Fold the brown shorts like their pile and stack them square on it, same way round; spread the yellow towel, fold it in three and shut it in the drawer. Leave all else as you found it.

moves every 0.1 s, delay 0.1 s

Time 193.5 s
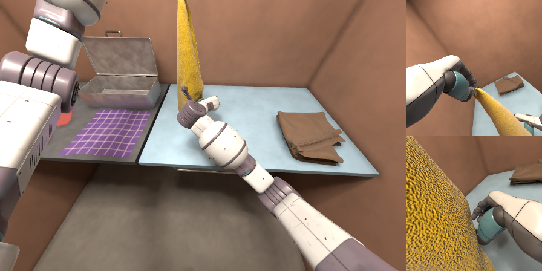C549 R503617404477557579596498529036t521530653i530586654m506587655e569635288 L483510403550586501414550498000t519445651i529433654m506434654e402549328 E503549

Rt501510498i499494499m500496499
Rt500501500i500499500m500498500
Rt500503500i500498500
Rt500509498i500493499m500496499
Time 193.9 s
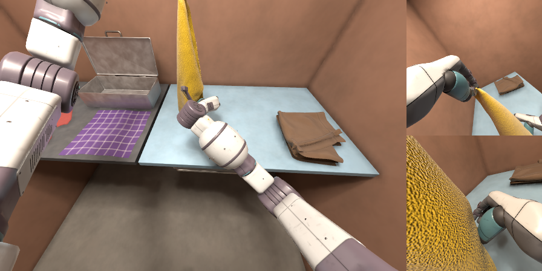C549 R503617404477557579596498529030t522534653i530583654m506585654e569635288 L483510403550586501414550498000t519445651i529433654m506434654e402549328 E503549

Rt500501500i500498500m500497500
Rt500501500i500498500m500498500
Rt500506499i500496499m500497499
Rt500499501i500499500m500498500
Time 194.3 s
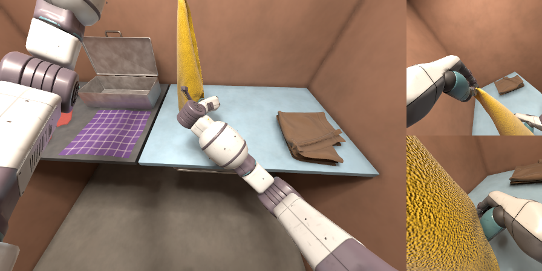C549 R503617404477557579596498529024t522537652i530580654m506582654e569635288 L483510403550586501414550498000t519445651i529433654m506434654e402549328 E503549

Rt500502500i500498500
Rt501512497i500492498m500495499
Rt500498501i500500501m500499501
Rt500504499i500498499m500498499
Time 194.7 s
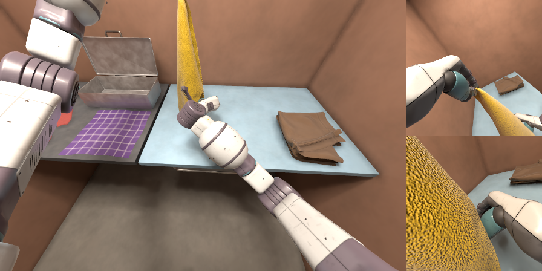C549 R503617404477557579596498529010t522545651i530574653m506578653e569635288 L483510403550586501414550498000t519445651i529433654m506434654e402549328 E503549

Rt499493502i500504502m500501501
Rt500499500i500500501m500499500
Rt501508498i500494499m500497499
Rt500499501i500499500m500498500
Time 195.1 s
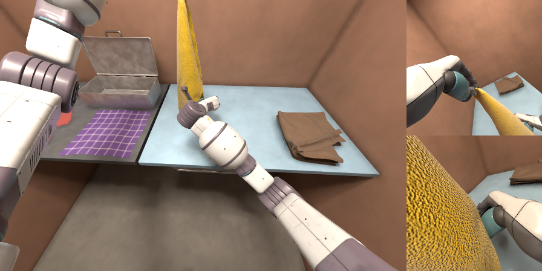C549 R503617404477557579596498529015t522541652i530576655m506578654e569635288 L483510403550586501414550498000t519445651i529433654m506434654e402549328 E503549

Rt500503500i500497499m500499500
Rt499495502i500502501m500501501
Rt500499501i500500501m500498501
Rt501509497i500495498m500497499
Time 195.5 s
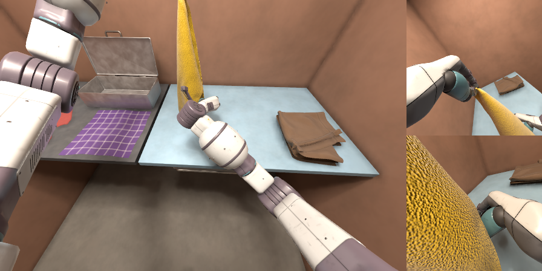C549 R503617404477557579596498529012t522543653i530574654m506576654e569635288 L483510403550586501414550498000t519445651i529433654m506434654e402549328 E503549

Rt500501500i500499500m500499500
Rt500501500i500498500m500497500
Rt500502500i500499500m500499500
Rt502518494i499489496m500493498
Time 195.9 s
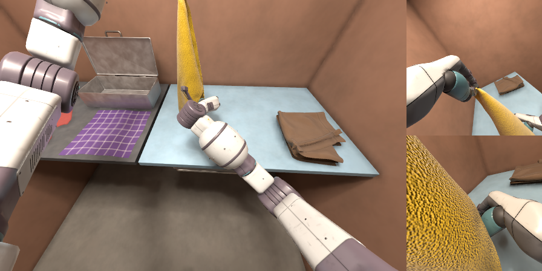C549 R503617404477557579596498529007t522545652i530572654m506573654e569635288 L483510403550586501414550498000t519445651i529433654m506434654e402549328 E503549

Rt503530487i499481492m501490495
Rt504532485i499479491m501489495
Rt504531485
Rt504531485i501478490m500491496
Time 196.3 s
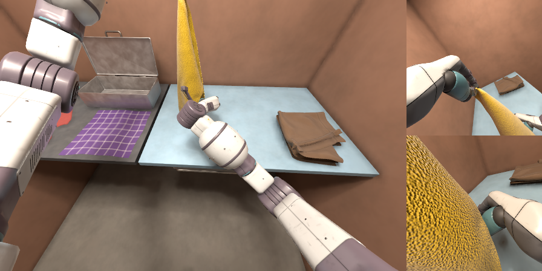C549 R503617404477557579596498529000t522551651i527569653m506569653e569635288 L483510403550586501414550498000t519445651i529433654m506434654e402549328 E503549

Rt505532485i502477490m500490496
hold
Ri492484493m501490496
Rt504531484
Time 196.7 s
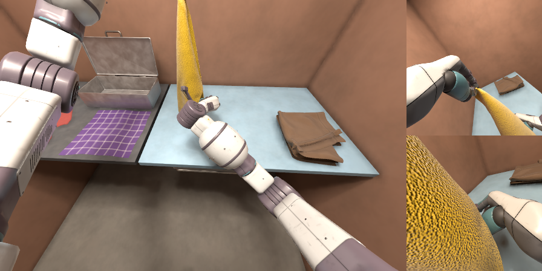C549 R503617404477557579596498529000t522553651i538563652m506568653e569635288 L483510403550586501414550498000t519445651i529434654m506434654e402549328 E503549

Ri493483492m501489495
R500500500499500500500t508531485i499480490
Ri502479490
Rt509532485
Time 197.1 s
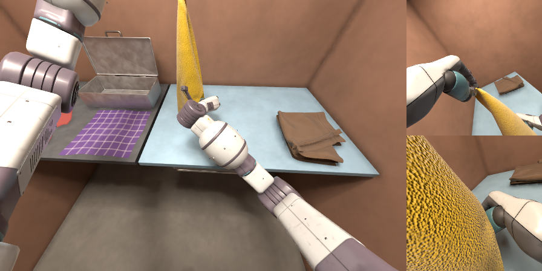C549 R503617404477558578596498529000t518553651i531565653m506569654e569635288 L483510403550587501414550498000t519445651i529434654m506434654e402549328 E503549

Rm500488494
hold
Ri498479490
Rt508532484m502488494
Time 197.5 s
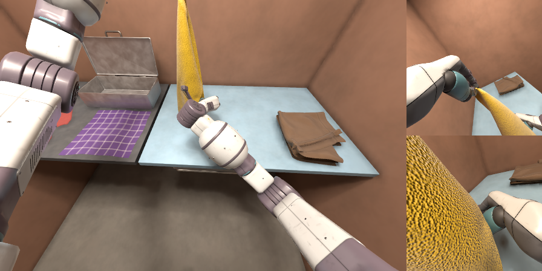C549 R503617404477558578596498529000t518553651i531565653m505568653e568635288 L483510403550587501414550498000t519445651i529434654m506434654e402549328 E503549

R502498501500499499500
R505496502499497498500m501489495
R508494503498496496500t506532484
R510492504498495495500
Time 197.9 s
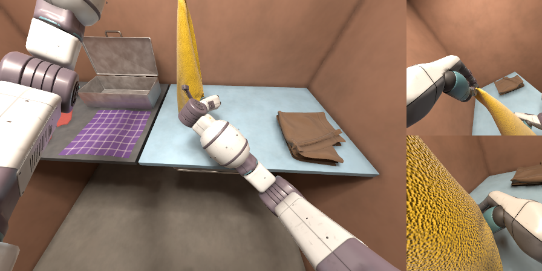C549 R504616404476559577595497532000t520554651i534564653m506566653e570634288 L483510403550586501414550498000t519445651i529434654m506434654e402549328 E503549

R511491505498494494500e519489507
R512490506497493493500i494479490
R513489506497492493500
R513489505497492493500
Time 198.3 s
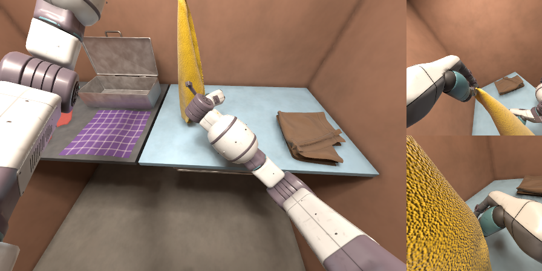C549 R509613406475564573591489540000t519557650i533564653m505563651e577630291 L483510403550586501414550498000t519445651i529434654m506434654e402549328 E503549

R513489505497493493500t507529485
R512490505497493493500i496478489
R511491505497494494500
R509492504498495495500
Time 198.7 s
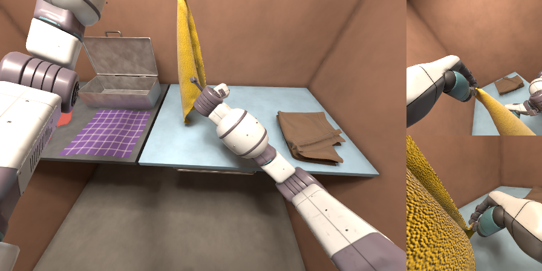C549 R514608409475570566584482551000t518557650i531565654m505564652e586625293 L483510403550586501414550498000t519445651i529434654m506434654e402549329 E503549

R507495503499496496500m502492496
R504497502499497497500
hold
R500499500
